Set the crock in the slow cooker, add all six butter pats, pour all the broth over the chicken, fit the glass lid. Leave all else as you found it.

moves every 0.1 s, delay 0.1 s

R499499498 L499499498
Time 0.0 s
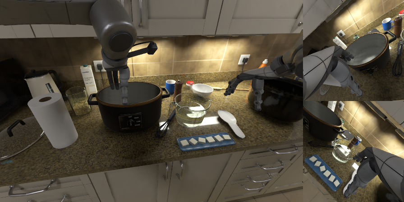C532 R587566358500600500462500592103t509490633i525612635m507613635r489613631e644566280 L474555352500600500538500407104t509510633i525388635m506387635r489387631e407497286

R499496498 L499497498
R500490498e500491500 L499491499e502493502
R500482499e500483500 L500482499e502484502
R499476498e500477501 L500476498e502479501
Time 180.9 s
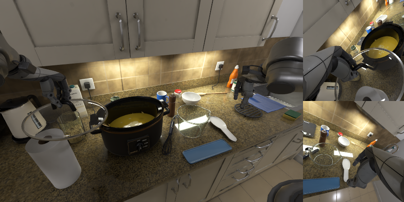C532 R591571365500600500520500598031t513518634i516584635m506547580r489543571e638518266 L424563351500600499488499401007t517461634i525437635m506437635r489436631e368506254

L546501525501485501500t500484494e536493547
L546501526501485500500t500485495e540493546
L546501525501485500500t500485495e544494544
L545501525501485500500t500485495r500502499e548496541
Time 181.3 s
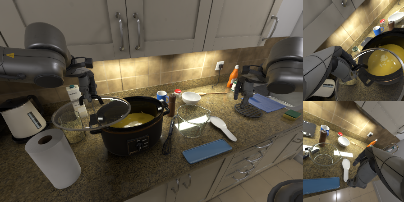C532 R591571365500600500520500598031t513518634i516584635m506547580r489543571e638518265 L445564362499600499511499401007t517461634i525437635m506437635r489436631e385502273

L543502524501486500500t500484494e549499538
L542501522501488501500t500484494e549501534
L539502520501490501500t500484494r500501500e547504530
L535504518501492500500t500485495e543506525
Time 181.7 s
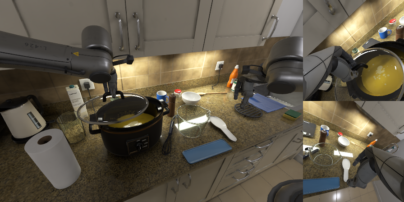C532 R591571365500600500521500598031t513518634i516584635m506547580r489543571e638518265 L463566373498600499530500404007t517461634i525437635m506437635r489436631e405502287

L529504515501495500500t500485495e536507520
L521503511501497500500t500485495r500502499e527508515
L514502507t500485494e519507510
L509501503t500484494e513505507
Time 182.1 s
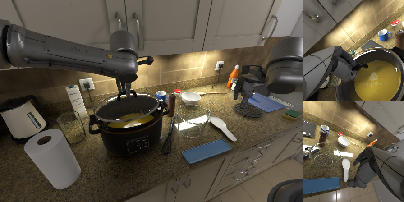C532 R590571365500600500520500598031t513518634i516584635m506547580r489543571e638518265 L474569379499600499535500406007t517461634i525437635m506437635r489436631e417505294

L505498501t499484494m500506497r500501500e509503505
L502497499t499485495e505502503
Lt499485495e503502502
Lt499485495r500502499
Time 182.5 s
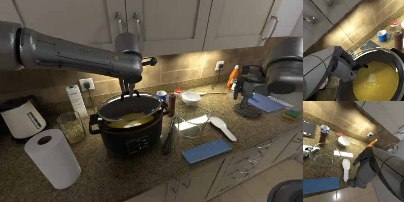C532 R590571365500600500520500598031t513518634i516584635m506547580r489543571e638518265 L476570380499600500535500406007t517461634i525437635m506437635r489436631e419505295

Lt499485494
Lt499484494
Lt499484494
L498497497t499485495
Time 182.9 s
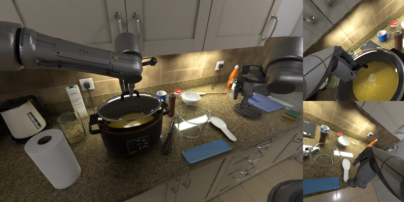C532 R591571365500600500520500598031t513518634i516584635m506547580r489543571e638518265 L476570380499600500535500406007t517461634i525437635m506437635r489436631e419505295

Lt499485495
L498496498t499485495
Lt499484494
Lt499484494
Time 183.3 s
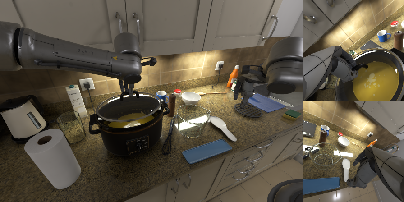C532 R591571365500600500520500598031t513518634i516584635m506547580r489543571e638518265 L475570380499600500535500406007t517461634i525437635m506437635r489436631e418505294

L500498498t499485494
L499502499t499485495
L498506500t499485495
L498508500499500499500t499485495
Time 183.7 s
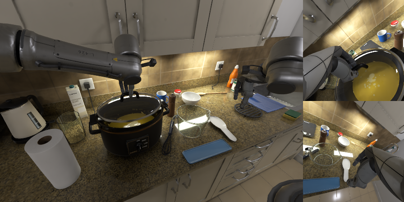C532 R591571365500600500520500598031t513518634i516584635m506547580r489543571e638518265 L475572381499600500535500406007t517461634i525437635m506437635r489436631e418507295

L498509500t499485494
L499509499t499484494r500501500
L499507498t499485494
L500506497t499485495
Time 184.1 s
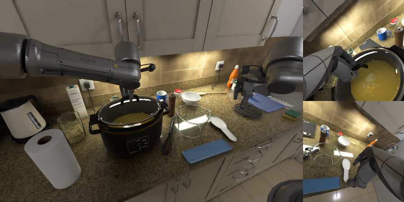C532 R591571365500600500520500598031t513518634i516584635m506547580r489543571e638518265 L475577381500600499535499406007t517461634i525437635m506437635r489436631e417510296

L500505497t499485495r500502499
L499504498t499485495e503503502
L499503499t499485495e503503502
L500501498t499485495e503503502
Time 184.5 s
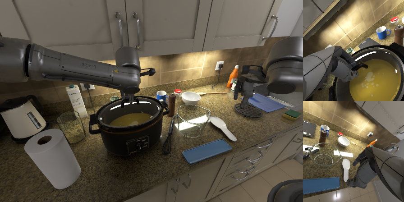C532 R591571365500600500520500598031t513518634i516584635m506547580r489543571e638518265 L475580381499600499535499406007t517461634i525438635m506438635r489436631e418511297

L500501498t499484495r500501500e502503502
Lt499485495i498509497e502503502
Lt499485495m500506498
L499500498t499485495r500502499
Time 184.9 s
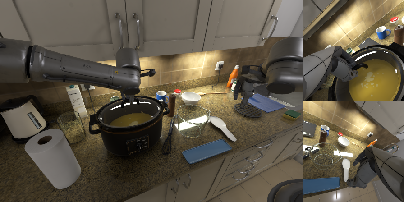C532 R591571365500600500520500598031t513518634i516584635m506547580r489543571e638518266 L475581381499600499535499406005t517460634i524439635m507438634r489436631e418511298

Lt499485495
L499497498t499486495
Lt498486495m499506498
Lt498486495
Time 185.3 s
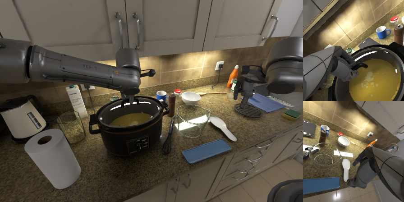C532 R591571365500600500520500598031t513518634i516584635m506547580r489543571e638518266 L475581381499600499535499406004t517459634i524439635m507439635r489436631e418511297

Lt498486494
Lt498485495
Lt498485495
Lt498485495
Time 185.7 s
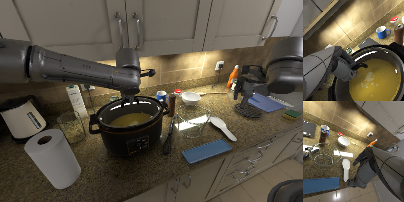C532 R591571365500600500520500598031t513518634i516584635m506547580r489543571e638518265 L475581381499600499535499406004t517459634i524439635m506439635r489436631e417511297

Lt498485495m500506497
Lt498486495
L499499498t499493498i500504499m500503499r500501500
Lt500500499i500499500m499500500r500499500
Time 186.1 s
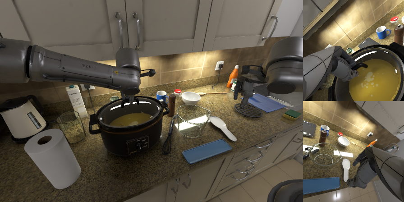C532 R591571365500600500520500598031t513518634i516584635m506547580r489543571e638518265 L475581381500600499535499406004t517459634i524438635m506439635r489436631e417511297

Lt500501500m500499500
Lm500499500r500499500
Lt500501500i500499500m500499500r500499500
Lt500501500i500498500m500498500r500498500
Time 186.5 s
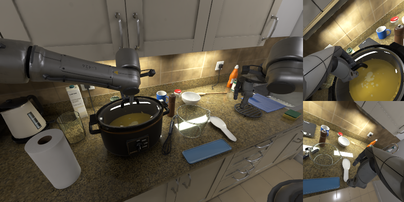C532 R591571365500600500520500598031t513518634i516584635m506547580r489543571e638518266 L475581381499600499535499406008t517461634i524437635m506437636r489435631e417511298

Lt499505500i500495500m500494500r500495500
Lt499509500i500491500m500491500r500491500
Lt498511500i501489500m500489500r500489500
Lt498511501i501489501m500490500r500490500
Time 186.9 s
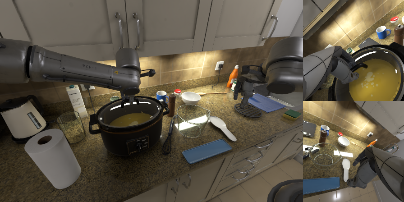C532 R591571365500600500520500598031t513518634i516584635m506547580r489543571e638518266 L475581381499600499535499406026t515470634i524428635m506428635r489426631e417511298

Lt499507501i500494501
Lt499504500i500498500r500498500
Lr500501500
hold
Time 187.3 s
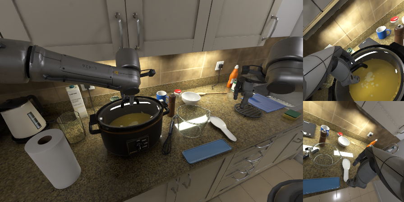C532 R591571365500600500520500598031t513518634i516584635m506547580r489543571e638518266 L475581381499600499535499406039t514477634i525422635m506422636r489420631e417511298

hold
hold
hold
L500500499
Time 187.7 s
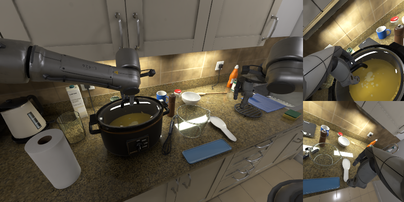C532 R591571365500600500520500598031t513518634i516584635m506547580r489543571e638518266 L475581381499600499535499406039t514477634i525422635m506422636r489421631e417511298

hold
L499500498
hold
hold
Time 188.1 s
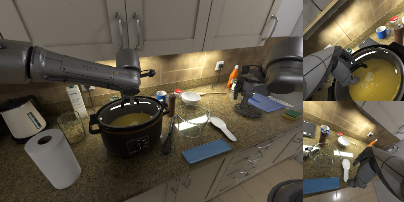C532 R591571365500600500520500598031t513518634i516584635m506547580r489543571e638518266 L475581381499600499535499406039t514477634i525422635m506422636r489421631e417512298

L499494498
L500487498
L500481497
L499478494
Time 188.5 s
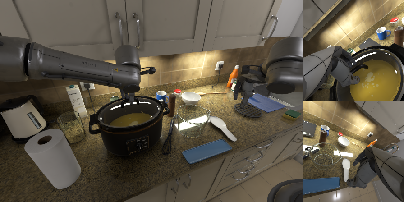C532 R591571365500600500520500598031t513518634i516584635m506547580r489543571e638518266 L475577381500600499535499406039t514477634i525422635m506422636r489421631e417510297

L494477488
L488479480
L482483471e479483483
L476487464e473483478
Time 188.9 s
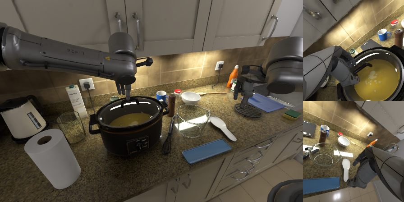C532 R590571365500600500520500598031t513518634i516584635m506547580r489543571e638518266 L470568373500600499535499406039t514477634i525422635m506422636r489421631e411503291

L473489459e469485475
L472491458e468488474
L473491458e469489472
L473491458e470491471
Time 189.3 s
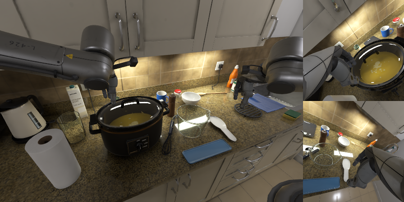C532 R591571365500600500520500598031t513518634i516584635m506547580r489543571e638518266 L459564356500600500535500406039t514477634i525422635m506422636r489421631e396497278

L474491460e471492470
L475492462e475493470
L480493469
L486495479
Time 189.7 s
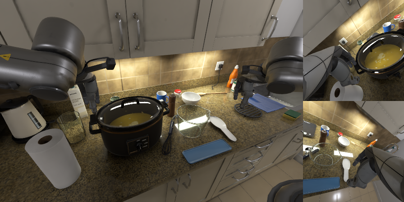C532 R591571365500600500520500598031t513518634i516584635m506547580r489543571e638518266 L449561341500600500535500406039t514477634i525422635m506422636r489421631e385493265

L492497488
hold
hold
hold
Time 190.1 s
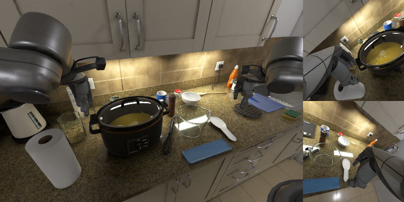C532 R591571365500600500520500598031t513518634i516584635m506547580r489543571e638518266 L447560338500600499535499406039t514477634i525422635m506422636r489421631e383493263

hold
hold
hold
hold
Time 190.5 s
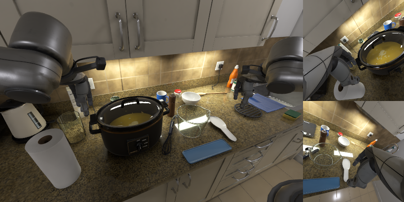C532 R591571365500600500520500598031t513518634i516584635m506547580r489543571e638518266 L447560338499600499535499406039t514477634i525422635m506422636r489421631e383493263

hold
hold
hold
hold
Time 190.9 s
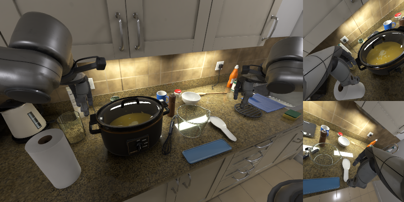C532 R591571365500600500520500598031t513518634i516584635m506547580r489543571e638518266 L447560338499600499535499406039t514477634i525422635m506422636r489421631e383493263

hold
hold
hold
hold
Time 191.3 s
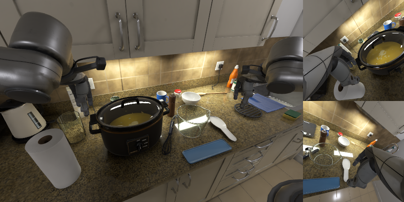C532 R591571365500600500520500598031t513518634i516584635m506547580r489543571e638518266 L447560338499600499535499406039t514477634i525422635m506422636r489421631e383493263

hold
hold
hold
hold
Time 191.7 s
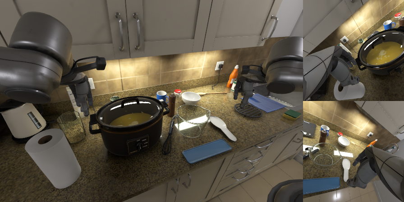C532 R591571365500600500520500598031t513518634i516584635m506547580r489543571e638518266 L447560338499600499535499406039t514477634i525422635m506422636r489421631e383493263

done
